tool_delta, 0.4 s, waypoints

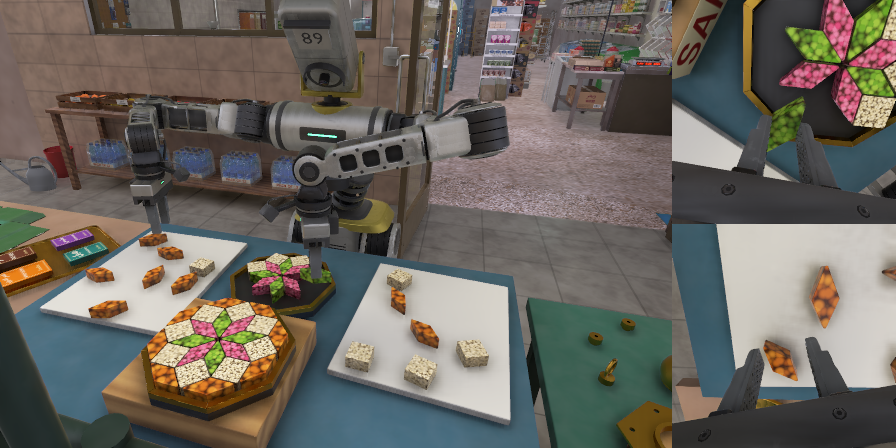R -423 442 891, 0 100 0, -2 0 -100, 43. L -40 437 689, 1 100 0, -13 0 99, 26. Base. Camera 518, 0 44 90, 100 0 0

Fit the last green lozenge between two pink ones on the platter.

R465490505500499492500 L526535505500501487497 B500500500
